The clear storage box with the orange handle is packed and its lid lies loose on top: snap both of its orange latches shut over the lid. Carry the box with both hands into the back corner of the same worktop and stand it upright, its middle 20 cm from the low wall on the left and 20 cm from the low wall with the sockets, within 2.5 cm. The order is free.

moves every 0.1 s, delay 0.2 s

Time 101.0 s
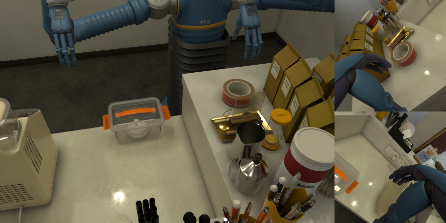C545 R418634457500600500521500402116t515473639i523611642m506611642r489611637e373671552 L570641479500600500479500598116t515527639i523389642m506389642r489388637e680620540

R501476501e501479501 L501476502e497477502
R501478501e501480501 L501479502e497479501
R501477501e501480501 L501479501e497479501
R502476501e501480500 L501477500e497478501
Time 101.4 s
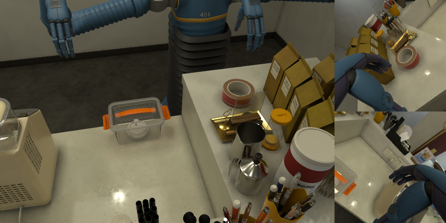C545 R418625457500600500521500402116t515473639i523611642m506611642r489611637e373662552 L570632479500600500479500598116t515527639i523389642m506389642r489388637e680610542

R501477501e501481500 L501478501e497480500
R501479501e501482500 L502479501e497481500
R501479501e501482501 L502480501e497481499
R502478501e501481500 L501479501e497480499
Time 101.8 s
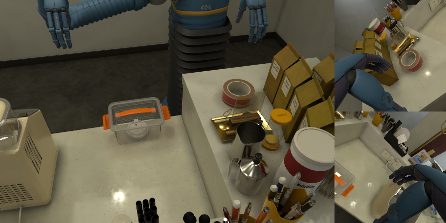C545 R418616457500600500521500402116t515473639i523611642m506611642r489611637e374653552 L570623479500600500479501598116t515527639i523389642m506389642r489388637e680601543

R502477501e501479500 L501477501e496478499
R501478501e500479501 L501478502e497479499
R501478501e501480501 L501479502e497480499
R501477501e501480500 L501478501e497479499
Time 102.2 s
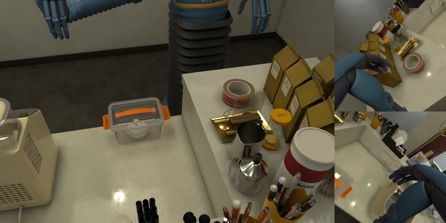C545 R418608457500600500521500402116t515473639i523611642m506611642r489611637e374644553 L570614479500600500479500598116t515527639i523389642m506389642r489388637e680591544

R501478501e501481500 L501479501e497480498
R501482501e499481503 L501483501e498483498
R502487502e499486503 L501488501e498487497
R501493502e500494501 L501493502
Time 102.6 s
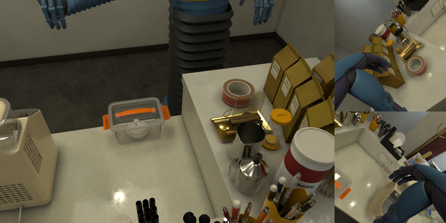C545 R418599456500600500521500402116t515473639i523611642m506611642r489611637e374635553 L570606478500600500479501598116t515527639i523389642m506389642r489388637e680582544

Re501501499
hold
hold
hold
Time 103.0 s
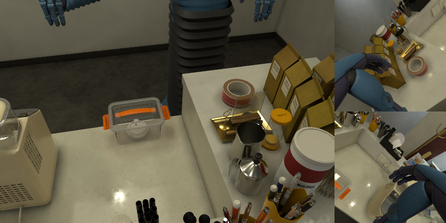C545 R418599457500600500521500402116t515473639i523611642m506611642r489612637e374634554 L570606479500600500479500598116t515527639i523389642m506389642r489388637e680581544

R502496502 L502497502
R502498503 L501499502
R503505504501502498500 L495505505501497502500
R504513506502505495500e491502517 L488513509501494504500
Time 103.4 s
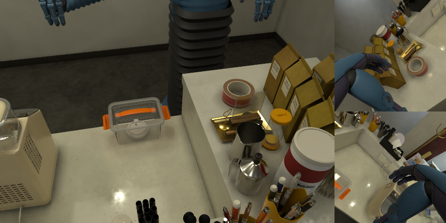C545 R418598457500600500521500402116t515473639i523611642m506611642r489612637e374634554 L570605478500600500479500598116t515527639i523389642m506389642r489388637e680581544

R504520508502507493500e484496530 L482519512501491505500
R504522510501508492500 L479521514502490505500
R505522511501507492500 L479519514502490505500e484505488
R506518509501506493500 L482516511501491505500e486495493
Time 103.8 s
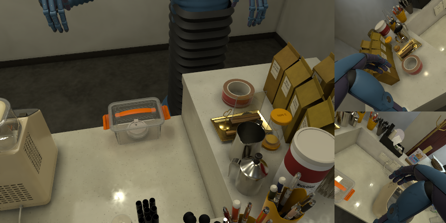C545 R420607459509600502512501401116t515473639i523611642m506611642r489612637e368632565 L563613482494600501468497595116t515527639i523389642m506389642r489388637e676584540

R506515507501505494500 L484513509501493504500e486489495
R506514506501505494500e495505514 L485512508501494504500e485494493
R505514506501505494500e501524504 L484512508501493504500
R505520506501506493500e507542496 L479515509501491505500
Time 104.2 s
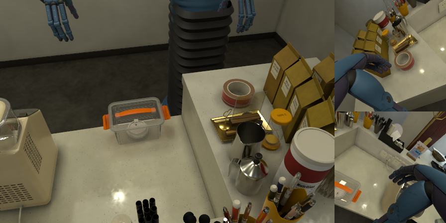C545 R423615462519598502504502400116t515473639i523611642m506611642r489612637e363629575 L555620486487599502457493590116t515527639i523389642m506389642r489388637e671581539

R505527508502508491500 L471519511502489506500e474504485
R506532510503510489500 L464522513502487507500e469492487
R506536511503511488500 L459524514502485508500e463496484
R507538512503512487500 L456525514502484509500e459509480
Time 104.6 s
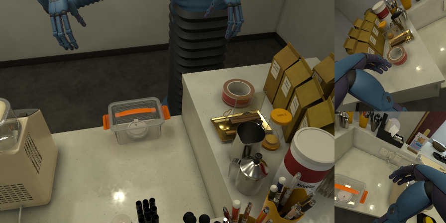C545 R425626464532595502493504400116t515473639i523611642m506611642r489612637e367650575 L542629489478598501445487582116t515527639i523389642m506389642r489388637e662581534

R508539512503512487500 L454525512502483510500
R509540511503512487500 L454526510502483510500
R508540510503512487500 L454525508502484509500
R508540510503512487500 L454526506503484509500
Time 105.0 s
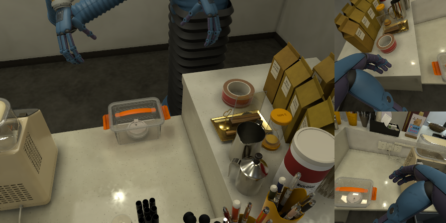C545 R428643469550587498477512403116t515473639i523611642m506611642r489612637e375675580 L522640494465594497429476566116t515527639i523389642m506389642r489388637e646587525

R507539509503512487500 L455527505502483510500
R507539509503512487500 L456528502502483510500
R506539509503512487500 L458530499502483509500
R506540509503512487500 L461533496502483509500
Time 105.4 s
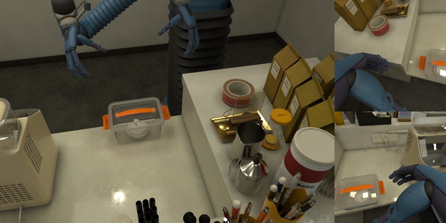C545 R432660472565576492463522410116t515473639i523611642m506611642r489612637e385696589 L502652494455589491419463546116t515527639i523389642m506389642r489388637e629597519

R506540508503513487500 L466536492502484510500
R507540507503513487500 L472539487502484510500
R507539507503512486500 L481542482502483510500
R506538506502512487500 L489544478502483509500e488546499
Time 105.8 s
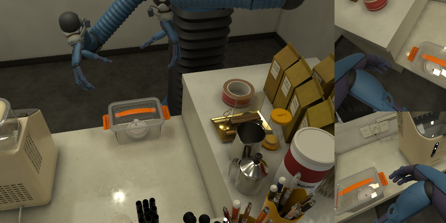C545 R434677474576562482452534419116t515473639i523611642m506611642r489612637e398713600 L486667490447583482416451524116t515527639i523389642m506389642r489388637e616611516

R505535506502511488500 L498541477502485508500e495550501
R506529505502509490500 L503534479501487508500e499541502
R505524504502507492500 L506527483500490506500e502529502
R504516503501505495500 L506517487500493504500
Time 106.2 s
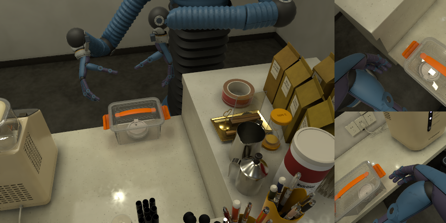C545 R437692475582549471448546428116t515473639i523611642m506611642r489612637e412725610 L483685479442576472420441504116t515527639i523389642m506389642r489388637e614629516

R502506502501503497500 L504507494500496502500
R501500501
hold
hold
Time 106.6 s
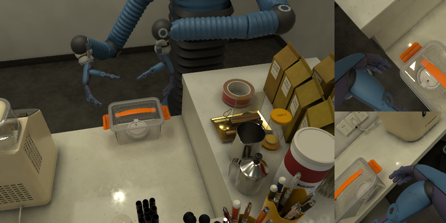C545 R438697476583545468447550432116t515473639i523611642m506611642r489612637e416729613 L484690476441574468422438499116t515527639i523389642m506389642r489388637e615633516

hold
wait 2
R502496502 L502496502
R502495502
hold
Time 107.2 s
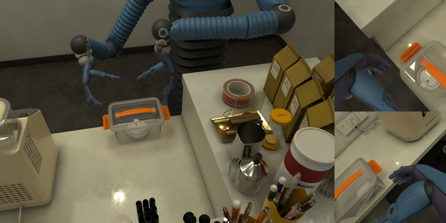C545 R438696476583545468447550432116t515473639i523611642m506611642r489612637e416729613 L485689476441574468422438499116t515527639i523389642m506389642r489388637e616633516

hold
hold
R505513488 L502517490
R510525474499501500500 L503534477500501500500
R513523466 L504532469
